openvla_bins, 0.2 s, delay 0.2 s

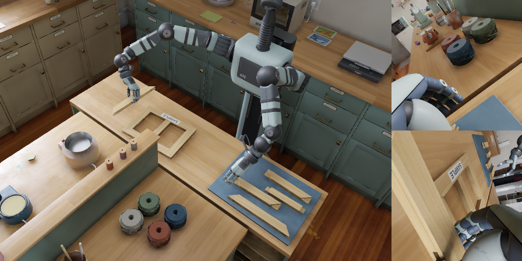R -335 -169 1816, -21 84 50, 80 45 -41, 33, tips 13 17 104, 18 63 105, 3 63 105, -11 62 102. L 147 193 1488, -36 54 76, 59 -49 63, 48, tips 13 -9 105, 18 -69 105, 3 -70 105, -10 -70 102. Base. Camera 1303, 6 -68 -73

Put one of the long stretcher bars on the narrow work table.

127 139 139 128 127 127 57 128 128 128 128 128 128 128 128 128 128 128 128 128 128 128 128 128 128 153 128 128 128 128 128 128 128 128 128 128 128 128 128 128 128
